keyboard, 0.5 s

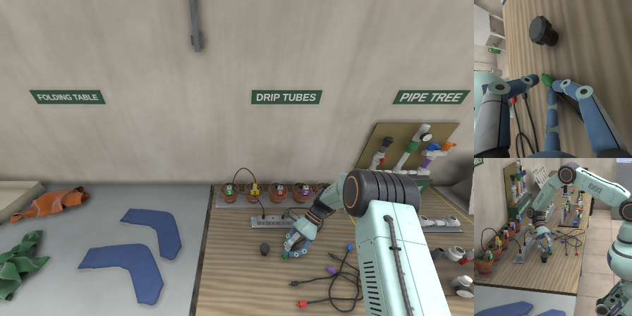R 209 711 360, -57 69 -44, 55 72 42, 19, tips 0 -34 147, 8 3 146, -10 3 146. Base. Camera 1550, 0 58 82, 100 0 0

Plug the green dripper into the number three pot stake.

> d9 r70 w20 i12 q4 l7 x15
